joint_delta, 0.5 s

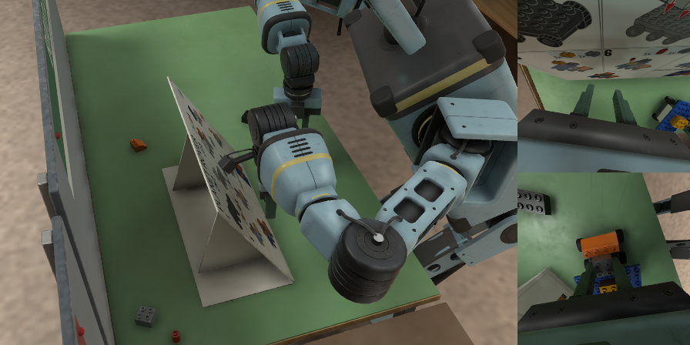R joints 139 27 -105 135 -85 75 21, 331 -83 70, -1 0 -100, -100 10 1, 30. L joints 130 53 -85 126 -81 95 -107, 418 215 132, 0 -1 -100, -1 -100 1, 36. Torso joints 306. Base. Camera 495 1019 981, -5 -73 -69, -100 6 1

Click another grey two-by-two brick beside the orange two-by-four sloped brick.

R500500500500500500500511 B500500500
